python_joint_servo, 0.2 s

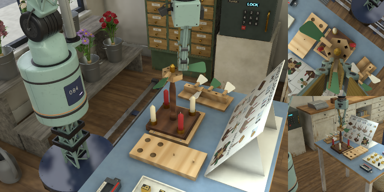R joints 0 27 105 -1 50 -30, 731 -3 1126, -3 -2 -100, -51 86 0, 11. Torso joints 157. Camera 1117 -873 1666, -44 68 -58, 86 50 -7
arm.servo_j([-0.003, 0.465, 1.839, -0.021, 0.868, -0.517])
arm.gripper.move(0.011)
torso.move(0.157)

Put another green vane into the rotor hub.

arm.servo_j([-0.003, 0.468, 1.844, -0.021, 0.857, -0.517])
arm.gripper.move(0.000)
